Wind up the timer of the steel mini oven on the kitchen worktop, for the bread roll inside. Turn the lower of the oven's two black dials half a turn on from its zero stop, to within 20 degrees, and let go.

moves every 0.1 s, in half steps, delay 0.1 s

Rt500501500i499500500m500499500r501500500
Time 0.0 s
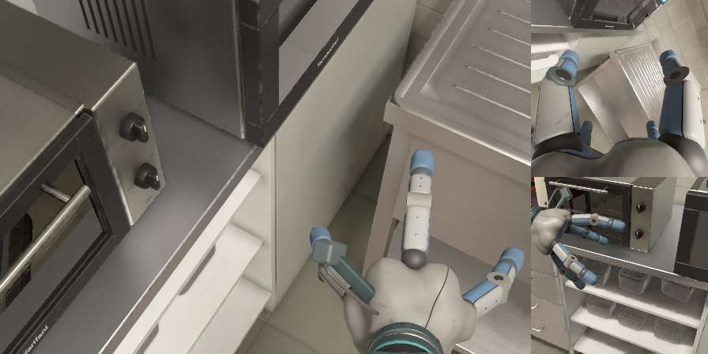C557 R535665333521552583598490481160t500407658i593500658m500593658r407500658e538612214

R496502504500496500500t500512500i488500500m500488500r512500500
R489504507500490498500
R477510512502478496500t500511499i489500499m500489499r511500499
R462518519505466494500t500511499i490500499m500490499r510500499e490494499
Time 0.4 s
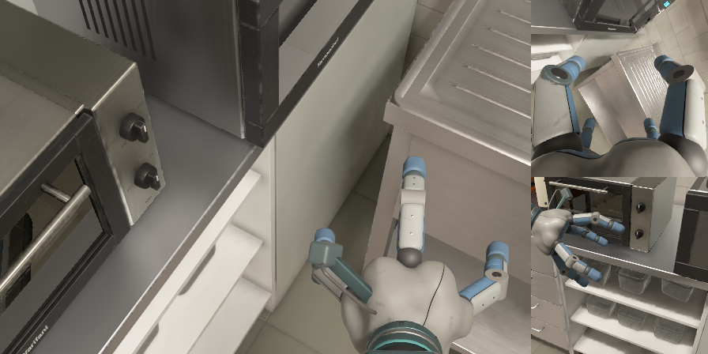C557 R533666334517551584598489486145t500418658i582500658m500582658r418500658e538612214

R451528526509456491500t500512500i489500500m500489500r511500500e489488513
R443534531511448489500t500512500i488500500m500488500r512500500e485490531
R437538534515444487500t500513500i488500500m500488500r512500500
R432538536519442488500t500512500i488500500m500488500r512500500
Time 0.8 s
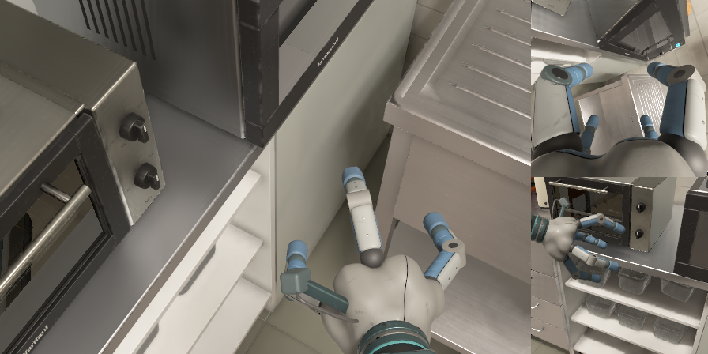C557 R520673341489544589596480522113t500435657i568500658m500568658r432500658e534610220

R433540534523440488500t500512500i488500500m500488500r512500500
R434540536525442488500t500512500i488500500m500488500r512500500
R434542536529444489500t500512500i488500500m500488500r512500500e531530641
R434544536533444491500t500505500i488500500m500488500r512500500e536548660
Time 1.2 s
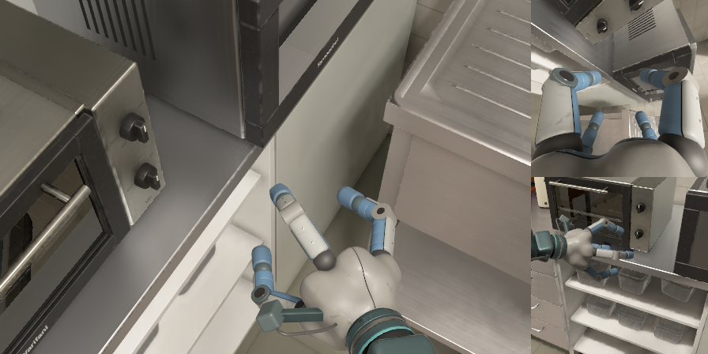C557 R505681348457532584577465553083t500451657i553500658m500553658r447500658e537613243

R436542538537448493500t500505500i495500500m500495500r505500500e539566664
R438538539539450493500i495500500m500495500r505500500e540586658
R436534536539452495500t500504499i494500499m500494499r506500499e532594637
R438530537539456495500t500510497i483500496m500483496r517500496e520596614
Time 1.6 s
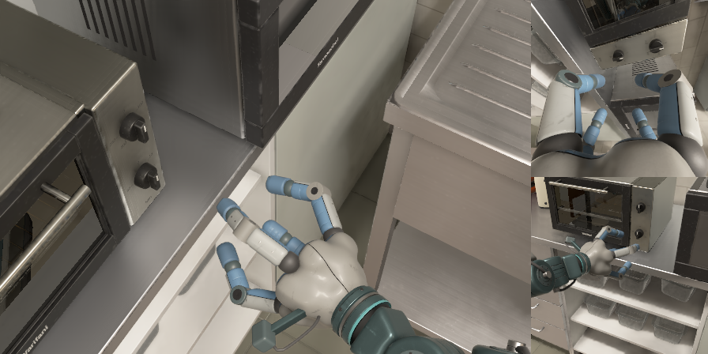C557 R493687355433517573557448564072t500455657i547500658m500546658r454500658e543623267

R445524531534462497500t500504500i494500499m500494499r506500499e510592591
R453518528530470499500t500497501i503500501m500503501r497500501
R464512521524478500500
R477506514516486501500
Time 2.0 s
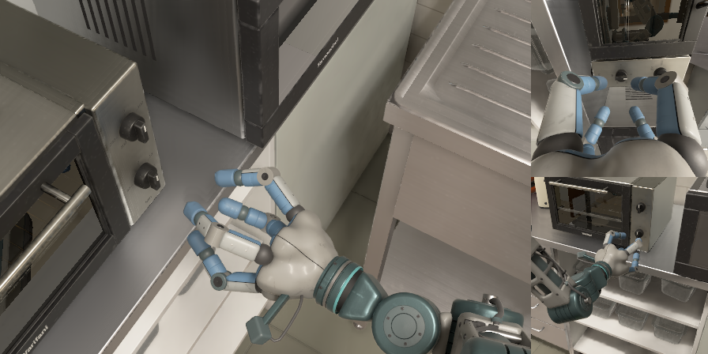C557 R481692362417502555539431561065t500457657i542500657m500542657r458500657e545644289

R486502505508492501500
hold
Ri501500500m500501500r499500500
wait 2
R491498505t500504500i495500500m500495500r505500500
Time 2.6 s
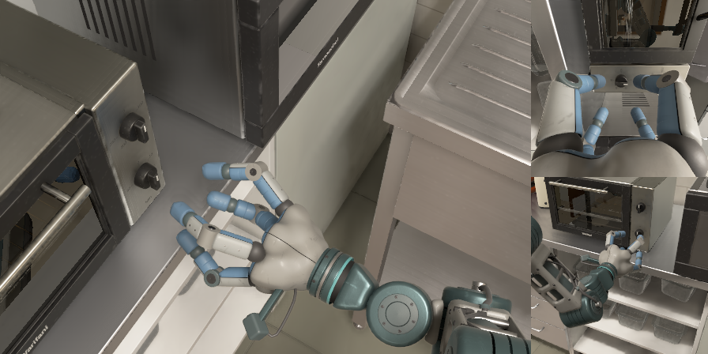C557 R479692362415500552537429560069t500456657i544500657m500544657r456500657e544646291

R483498512
R470496519t500504500i495500500m500495500r505500500
R462496523t500504500i495500500m500495500r505500500
R457496526t500504500i495500500m500495500r505500500
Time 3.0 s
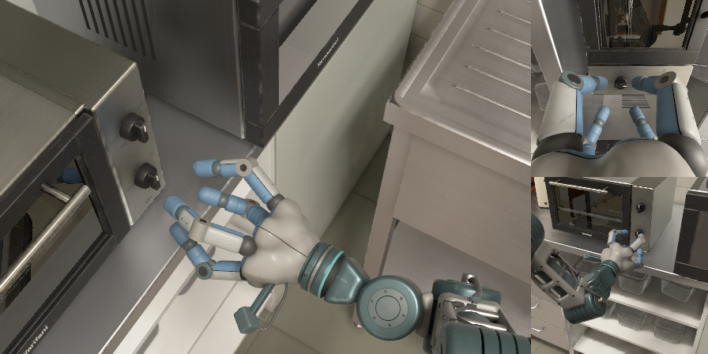C557 R475691365415500552537429560059t500461657i539500657m500539657r461500657e540646293

R457498526t500504500i495500500m500495500r505500500
R464498523t500504500i495500500m500495500r505500500
R472498516t500504500i495500500m500495500r505500500
R481500510t500504500i495500500m500495500r505500500
